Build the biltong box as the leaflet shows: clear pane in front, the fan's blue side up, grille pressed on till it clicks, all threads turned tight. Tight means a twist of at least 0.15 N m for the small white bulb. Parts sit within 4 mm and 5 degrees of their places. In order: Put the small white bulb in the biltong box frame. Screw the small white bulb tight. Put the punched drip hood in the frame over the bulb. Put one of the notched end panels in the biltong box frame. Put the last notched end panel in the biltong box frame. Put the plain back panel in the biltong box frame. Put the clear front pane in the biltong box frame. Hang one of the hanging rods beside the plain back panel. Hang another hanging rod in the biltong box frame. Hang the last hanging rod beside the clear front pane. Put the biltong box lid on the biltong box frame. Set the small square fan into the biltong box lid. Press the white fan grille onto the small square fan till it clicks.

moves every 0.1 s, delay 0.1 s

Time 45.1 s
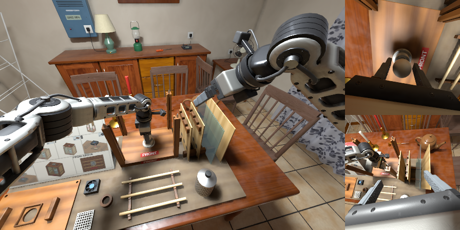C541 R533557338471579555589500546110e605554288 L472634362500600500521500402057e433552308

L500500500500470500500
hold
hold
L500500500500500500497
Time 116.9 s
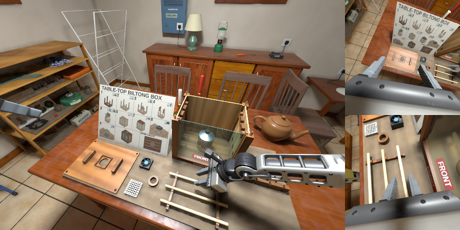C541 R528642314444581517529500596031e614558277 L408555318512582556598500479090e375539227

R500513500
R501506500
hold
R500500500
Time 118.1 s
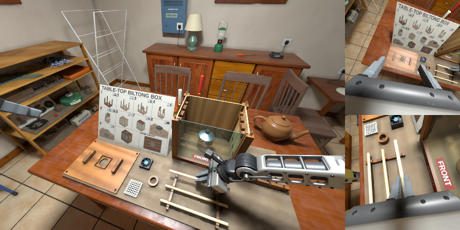C541 R528637313444581518530500595008e614558277 L408555318512582556598500479090e375539227

R500449492e514476491
R501448494e512476491
R503448498e511476491
R505449504500501500500e509477492
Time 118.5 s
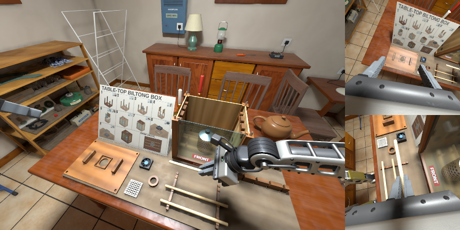C541 R529615310445581518531500595008e621548273 L408555318512582556598500479090e375539227

R506450509e508477493
R507451513
R509453518
R510455524
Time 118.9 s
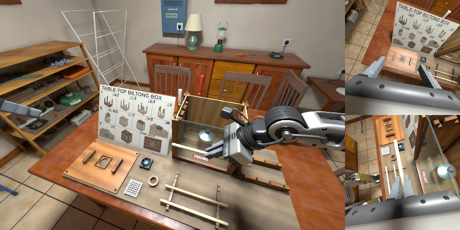C541 R532590316445581519532499595008e624536269 L408555318512582556598500479090e375539227

R511459531
R512466537
R513474542
R513483546e488494518
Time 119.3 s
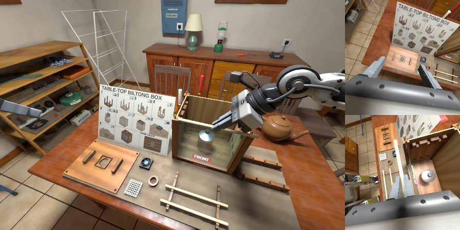C541 R537576329445581518531500595008e623532271 L408555318512582556598500479090e375539227

R512491549e485496521
R512499551e481501525
R511505551e479505525
R511512550e476507526
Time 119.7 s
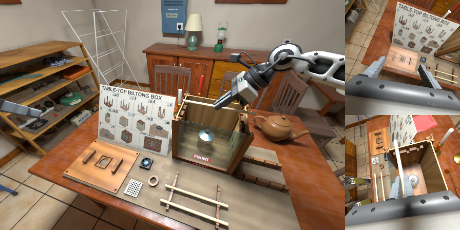C541 R542573350444581518531500595008e616532281 L408555318512582556598500479090e375540227

R509519543500500500500e477509523
R506525531
R504522517
R502512507
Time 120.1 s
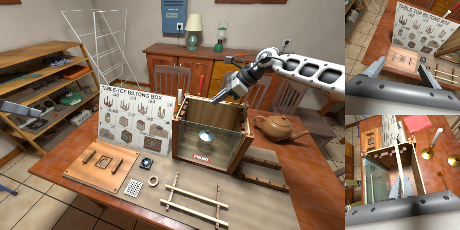C541 R545581366444581517531501595008e606535290 L408555318512582556598500479090e375539227

hold
hold
hold
R501504500
R501509501
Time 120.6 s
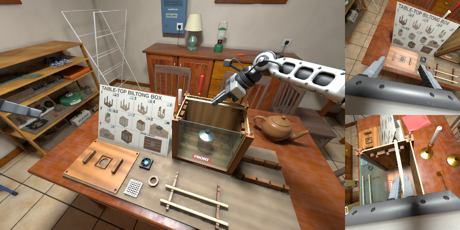C541 R545583367444581518531500595008e605536291 L408555318512582556598500479090e375539227

R501514501
R500517500
R500518500
R500517500501500499500
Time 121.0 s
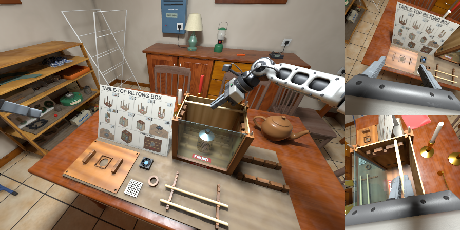C541 R546589367444581518531500595008e605540291 L408555318512582556598500479090e375539227

R500511500
R500503500500500500500
R501501500
hold
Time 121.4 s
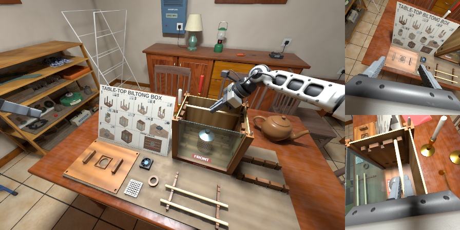C541 R546593367445581518531500595008e605541291 L408555318512582556598500479090e375539227

R500501500500500500517
hold
hold
hold
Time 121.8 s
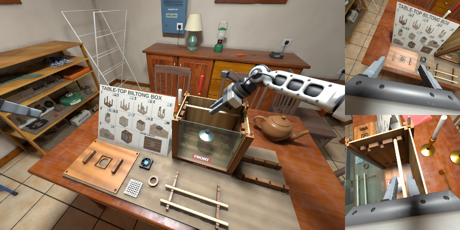C541 R546593367445581518531500595025e605541291 L408555318512582556598500479090e375539227

R500496500
R500478500
R499460497
R494460482500499500500
R489472466
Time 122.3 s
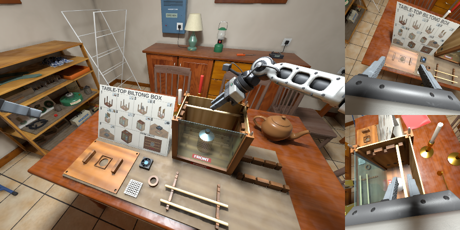C541 R545582366445581519531499595025e607535290 L408555318512582556598500479090e375539227

R487483456499499499500
R486489453499499499505
R485495452e519491479
R485500451
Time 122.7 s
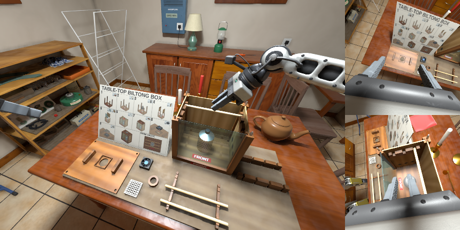C541 R540575347446582518530499595030e616531281 L408555318513582556598500479090e375539227

R485506451
R485513454
R486523459
R488532464
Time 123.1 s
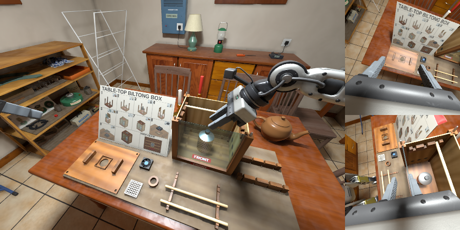C541 R534578329446582518530499595030e621532275 L408556318512582556598500478090e375539227

R490539470
R492543475500500499500e501512499
R492545478
R492545480
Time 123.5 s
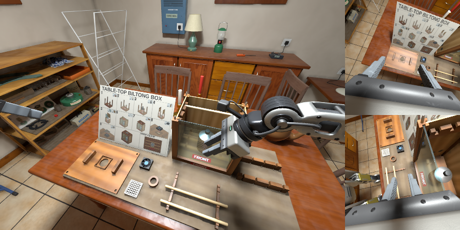C541 R529596314446583517530499595030e622538273 L408555318512582556598500479090e375539227

R494546481
R494547482499499500500
R494548483
R495548485
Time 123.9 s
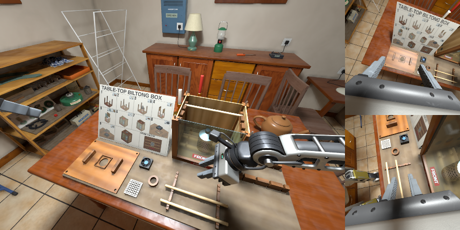C541 R526613307446583517529500596030e620546274 L408555318512582556598500479090e375539227

R496549486e491526501
R496545488e490524501
R498528492
hold
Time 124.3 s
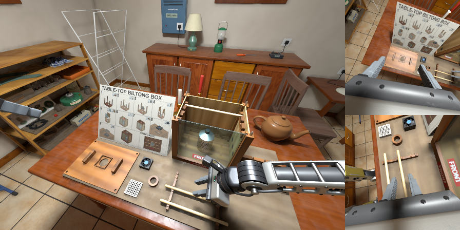C541 R524635301446583516529500596030e616557274 L408555318512582556598500479090e375539227

hold
R500500501500500499500
hold
hold
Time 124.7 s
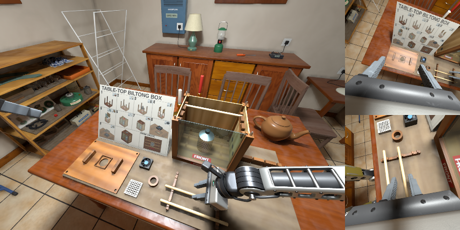C541 R524637300447583516529500596030e616559274 L408555318512582556598500479090e375539227

R500511501
R500522501
R500523500
R500518500
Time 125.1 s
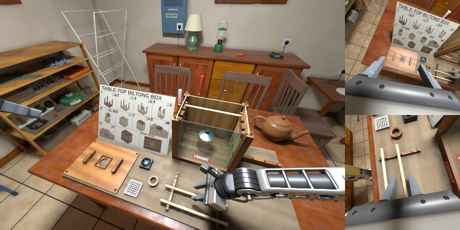C541 R524642301447583516529500596030e614562275 L408555318512582556598500479090e375539227

R500510500
hold
R501500500500501500500
R501500500500501500469
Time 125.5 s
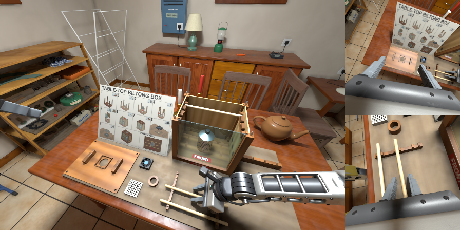C541 R524647301447583516529500596030e613564274 L408555318512582556598500479090e375539227

hold
hold
hold
R500496500
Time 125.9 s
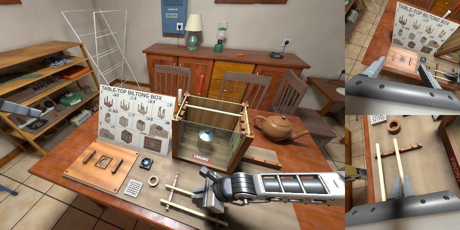C541 R524647301447583517530500595008e613565274 L408555318512582556598500479090e375539227

R500477502
R501457504e511475502
R502449508500500500500e511470503
R504449512e510467503
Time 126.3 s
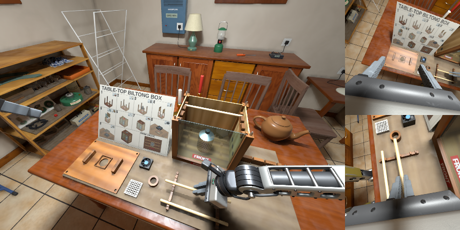C541 R525634302447583517530500595008e616559274 L408555318512582556598500479090e375539227

R505449515
R505450516
R505450517
R505450518
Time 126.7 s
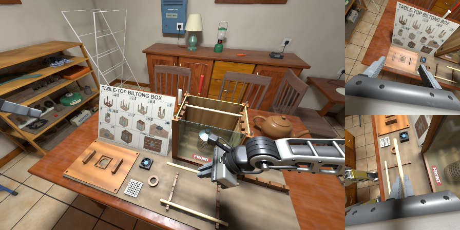C541 R527609309447583517530500595008e621543274 L408555318512582556598500479090e375539227

R506451520
R506452521
R507453523e500478500
R508454525
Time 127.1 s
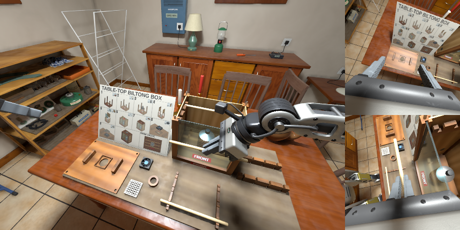C541 R530588318447583517530500595008e622534274 L408555318512582556598500479090e375539227

R510460532
R512468538
R514480544500501500500
R515491548
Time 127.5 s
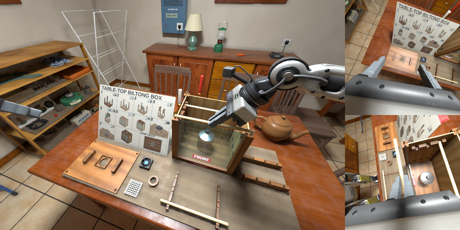C541 R535574334447583517530500595008e619529278 L408555318512582556598500479090e375539227

R516503550
R515512548
R512521537
R508526524e491509510
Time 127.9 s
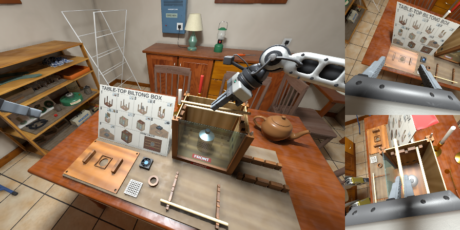C541 R541578354447583516530501595008e612533285 L408555318512582556598500479090e375539227

R504519511
hold
hold
hold
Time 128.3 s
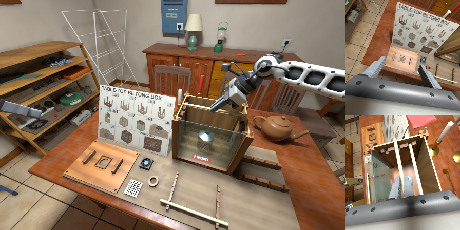C541 R542583357447583517531500595008e610534287 L408555318512582556598500479090e375539227

R501505500
R501510500
R500514500500501500500
R500516501
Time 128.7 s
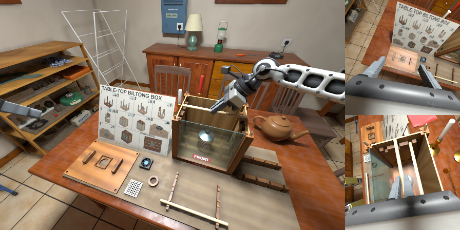C541 R542587357447583517531500595008e611536287 L408555318512582556598500479090e375539227

R500518500
R500517500
R500511500
hold
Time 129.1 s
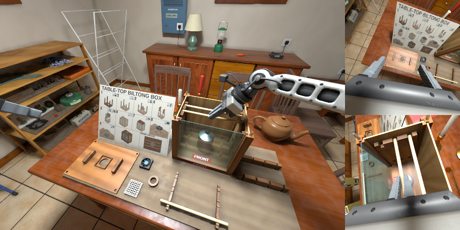C541 R542593357447583518532500595008e610539287 L408555318512582556598500479090e375539227

hold
hold
R500501500500500500517
hold
hold
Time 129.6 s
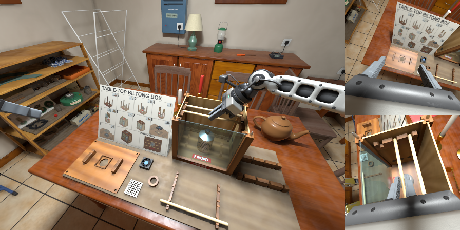C541 R542593357447583518531500595025e610539287 L408555318512582556598500479090e375539227

hold
R500487500
R500466499
R496458488
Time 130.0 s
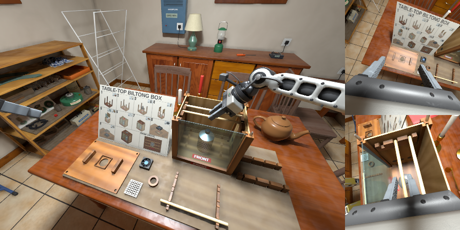C541 R542590357447583518531500595025e610538287 L408555318512582556598500479090e375539227

R490469470
R486483457500499499500e517487481
R483492451e515489482
R482500450499500500505
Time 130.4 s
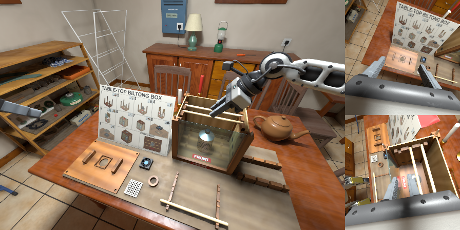C541 R537577340448583518531499595025e617530280 L408555318513582556598500479090e375539227

R483506450
R485515452
R486525456500499500500
R487535462
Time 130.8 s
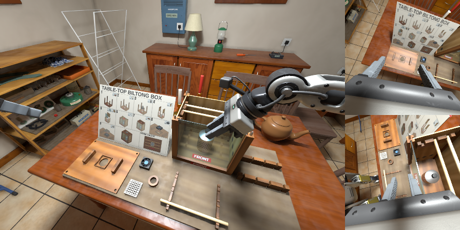C541 R531582322448583518531499595030e621530275 L408555318513582556598500479090e375539227

R489541468499499499500
R491544471e498514503
R492545473
R492545473
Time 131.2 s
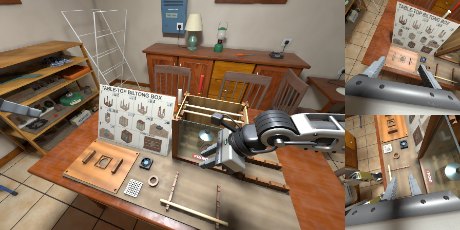C541 R526599308448584517530500595030e621536274 L408555318512582556598500479090e375539227

R492545473
R492545473500500499500
R492546473
R492546475
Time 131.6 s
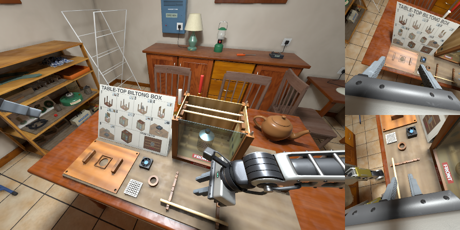C541 R523619296449585516530500595030e619548275 L408555318512582556598500479090e375539227

R493547477500499499500e491532496
R495537483e491524497
R498518492e496511498
hold
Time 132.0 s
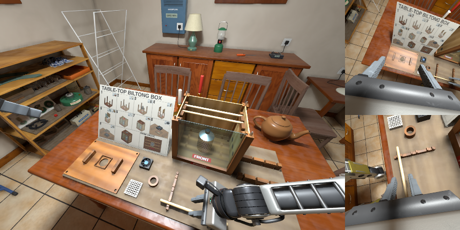C541 R520637287450585516529500596030e614563274 L408555318512582556598500479090e375539227

hold
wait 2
R501511501
R501523501
R500524500499500501500
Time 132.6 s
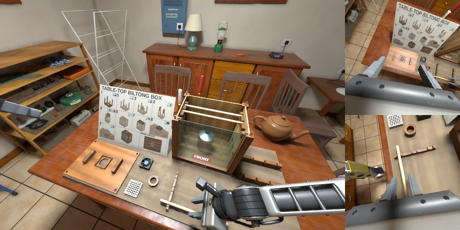C541 R520639288450585516529500596030e614564273 L408555318512582556598500479090e375539227

R499518500
R500510500500500500500
hold
hold
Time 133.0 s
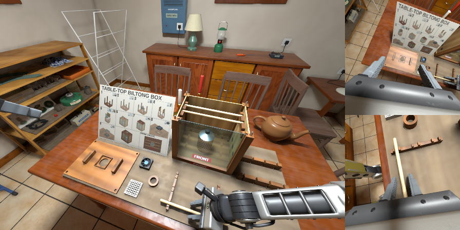C541 R520647287449585515529501596030e612568273 L408555318512582556598500479090e375539227

R500500500500500500469
hold
hold
hold
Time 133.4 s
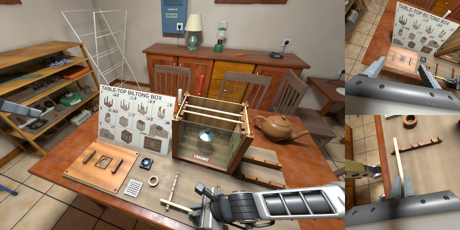C541 R520647288449585515529500596009e612568273 L408555318512582556598500479090e375539227

R500496501
R501478503e505487504
R502459506e510475506
R504452512e510469507
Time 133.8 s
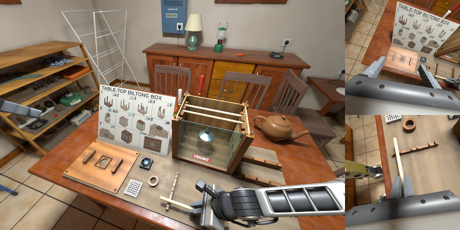C541 R521637289449585515530500596008e615562274 L408555318512582556598500479090e375539227

R506453519e509466507
R507454523500500500500e507465506
R508455525e507465503
R508456525
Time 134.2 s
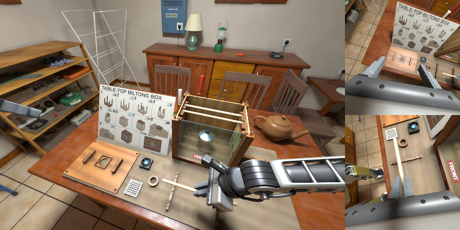C541 R524617298449585516530500596008e619547276 L408555318512582556598500479090e375539227

R508456525
R508455525500501500500
R508455526
R508455526
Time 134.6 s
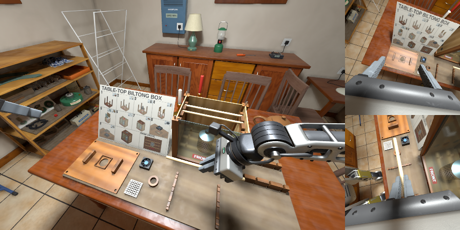C541 R527600308449585516530500595008e620538275 L408555318512582556598500479090e375539227

R508456526
R509458528e497481502
R510461531
R511469537
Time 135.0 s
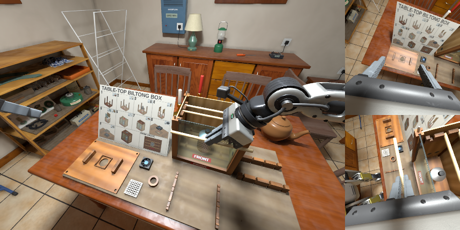C541 R531581320450585516530500595008e621530275 L408555318512582556598500479090e375539227

R513479542
R515494546
R515508546
R511521535
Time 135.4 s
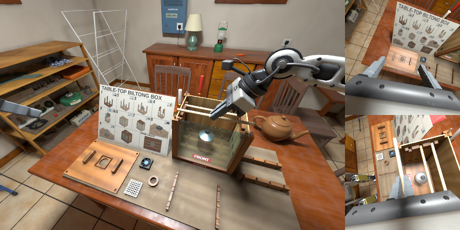C541 R537575338449585516530500595008e617527279 L408555318512582556598500479090e375539227

R507527521
R503520509501501499500
hold
hold
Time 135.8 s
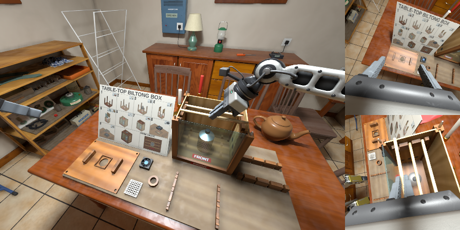C541 R539583346450585516531500595008e614532283 L408555318512582556598500479090e375539227

hold
R501504500
R501509500500500501500e499500501
R500514500
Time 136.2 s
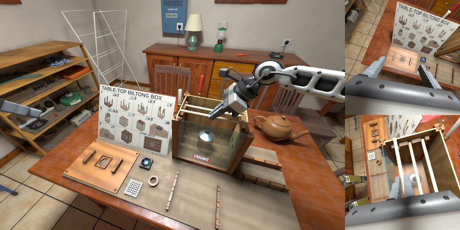C541 R539584346450585517531500595008e614532283 L408555318512582556598500479090e375539227

R500516499
R500518499
R500517500
R500511500
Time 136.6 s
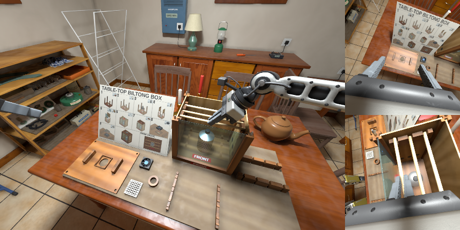C541 R539591346449585517531500595008e614534283 L408555318512582556598500479090e375539227

hold
hold
hold
R499500500499500500517
hold
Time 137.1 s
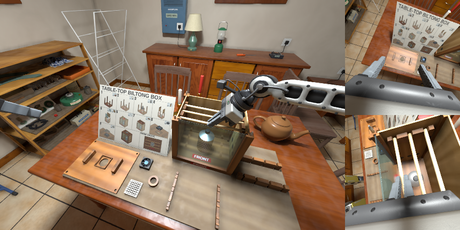C541 R539593346449585517531500595008e614535283 L408555318512582556598500479090e375539227

hold
R500500500
R501488500
R501467500
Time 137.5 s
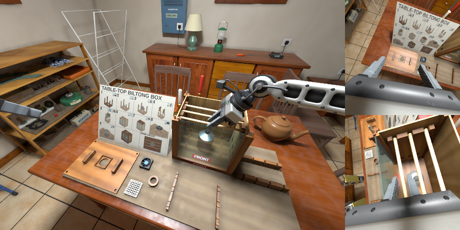C541 R539593346449585516531501595025e614535284 L408555318512582556598500479090e375539227

R506457497501505500500 L499510503
R517466491501512500500 L497529509500501500500
R527476487500517501500 L496543514
R532482484500519501500 L496547515500501500500
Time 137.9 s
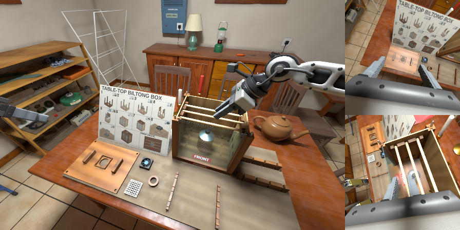C541 R546577343452584524545500589025e620529276 L407566322513582555597500478090e375539226

R534484482501519501540 L496547515500502500460
R535485481501518500540 L496547515500502500460e499500508
R537486481500518500540 L496547515501501500461
R537487480500518501528 L495546515501501500500
